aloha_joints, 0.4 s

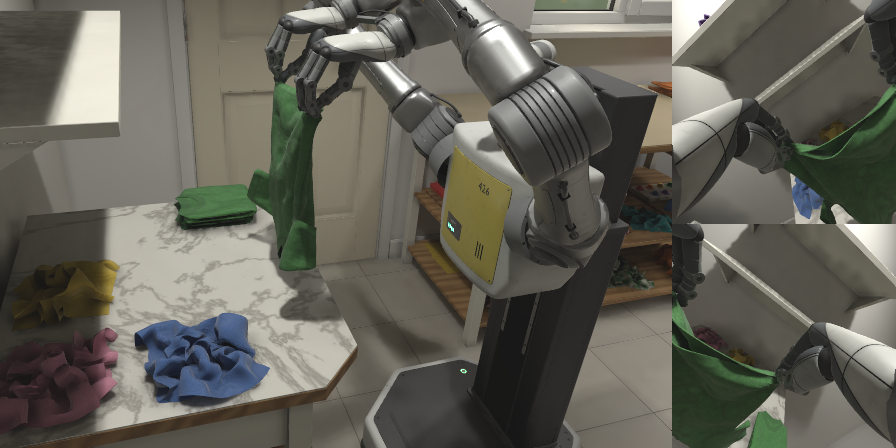R joints 122 71 -57 113 -98 97 -111, 483 -136 1170, 40 0 -92, 92 -1 40, 0, tips 19 52 131, 20 61 136, 6 56 133, -11 53 131. L joints 127 60 -61 109 -100 99 -104, 483 56 1173, 40 -1 -92, -92 1 -40, 0, tips 19 -50 131, 26 -65 136, 6 -58 134, -11 -56 131. Torso joints 475. Base. Camera 742 901 1457, -30 -82 -49, -95 31 5
[2.215, 1.043, -1.057, 1.903, -1.738, 1.727, -1.819, 0.00, 0.019, -0.050, 0.131, 0.026, -0.065, 0.136, 0.006, -0.058, 0.134, -0.011, -0.056, 0.131, 2.129, 1.246, -0.995, 1.978, -1.706, 1.699, -1.940, 0.00, 0.019, 0.052, 0.131, 0.020, 0.061, 0.136, 0.006, 0.056, 0.133, -0.011, 0.053, 0.131, 0.475, 0.000, 0.000, 0.000]

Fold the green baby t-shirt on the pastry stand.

[2.290, 1.056, -1.093, 1.870, -1.498, 1.768, -1.802, 0.00, 0.021, -0.071, 0.120, 0.022, -0.046, 0.128, 0.006, -0.051, 0.131, -0.011, -0.056, 0.131, 2.194, 1.235, -1.005, 1.933, -1.487, 1.796, -1.925, 0.00, 0.021, 0.073, 0.120, 0.021, 0.039, 0.127, 0.006, 0.051, 0.131, -0.011, 0.053, 0.131, 0.476, 0.000, 0.000, 0.000]
